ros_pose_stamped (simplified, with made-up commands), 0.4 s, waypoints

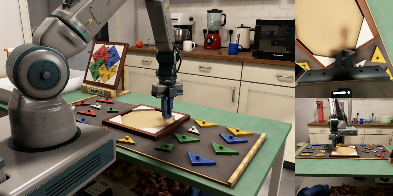R 544 -99 68, 0 0 -100, 80 -60 0, 10. Base. Camera -332 -496 423, 84 46 -29, 48 -88 0
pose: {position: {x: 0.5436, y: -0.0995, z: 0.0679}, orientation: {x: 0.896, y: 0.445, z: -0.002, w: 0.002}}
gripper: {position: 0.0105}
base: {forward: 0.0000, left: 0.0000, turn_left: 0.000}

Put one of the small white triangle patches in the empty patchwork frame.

pose: {position: {x: 0.5455, y: -0.0982, z: 0.0554}, orientation: {x: 0.896, y: 0.444, z: -0.002, w: 0.002}}
gripper: {position: 0.0000}
